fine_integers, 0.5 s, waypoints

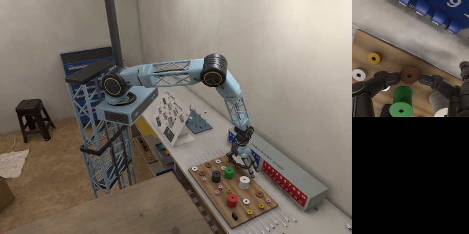R 709 198 57, 0 0 -100, 94 -35 0, 34, tips 0 -31 158, 30 111 168, 0 26 161, -30 111 168. Base. Camera 758 -1016 1156, -30 79 -53, 94 34 -2
70851,19836,5688,-25769,-17883,23,3414,0,-3128,15791,3034,11091,16750,0,2617,16063,-3034,11091,16776,0,0,0

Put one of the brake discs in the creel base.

67356,24117,14907,-25756,-17921,35,1935,0,-2891,15702,3034,11057,16773,0,2320,15887,-3034,11068,16793,23,0,-4
